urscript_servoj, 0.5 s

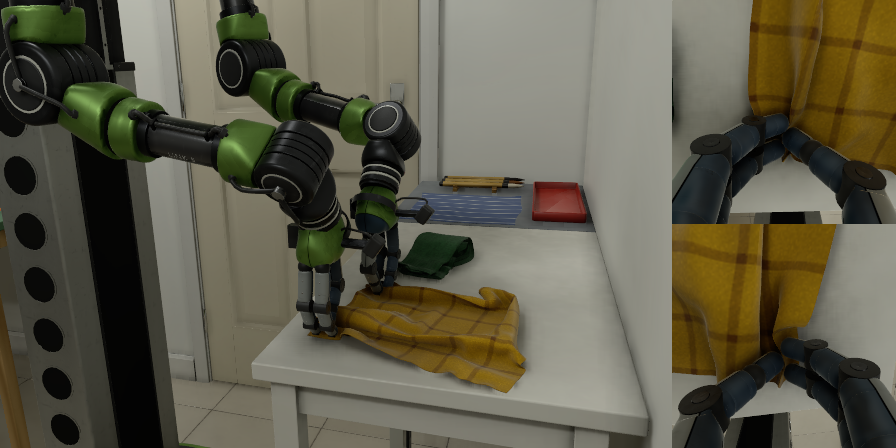R joints 2 -8 88 40 -82 84, 403 -166 818, 0 -1 -100, -5 -100 1, 0, tips 0 -9 146, 12 6 147, -12 6 147. L joints -24 5 74 40 -71 95, 436 -10 818, 1 1 -100, -13 -99 -1, 0, tips 0 7 146, 12 -5 147, -12 -6 147. Torso joints 772. Base. Camera 659 -854 1154, -31 91 -27, 95 32 -4
servoj([0.0403, -0.1318, 1.5318, 0.6926, -1.4314, 1.4639]) # right
rq_move(255) # right
set_thumb([0.000, -0.009, 0.146]) # right
set_index([0.012, 0.006, 0.147]) # right
set_middle([-0.012, 0.006, 0.147]) # right
servoj([-0.4190, 0.0827, 1.2973, 0.7022, -1.2362, 1.6624]) # left
rq_move(255) # left
set_thumb([0.000, 0.007, 0.146]) # left
set_index([0.012, -0.005, 0.147]) # left
set_middle([-0.012, -0.006, 0.147]) # left
set_torso([0.772])
set_base([0.000, 0.000, 0.0000])

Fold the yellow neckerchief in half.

servoj([0.0364, -0.1305, 1.5235, 0.6953, -1.4256, 1.4653]) # right
set_thumb([0.000, 0.013, 0.135]) # right
set_index([0.012, -0.012, 0.139]) # right
set_middle([-0.012, -0.012, 0.139]) # right
servoj([-0.4240, 0.0873, 1.2822, 0.7045, -1.2287, 1.6621]) # left
set_thumb([0.000, -0.018, 0.130]) # left
set_index([0.012, 0.016, 0.136]) # left
set_middle([-0.012, 0.016, 0.136]) # left
set_base([0.000, 0.000, -0.0001])
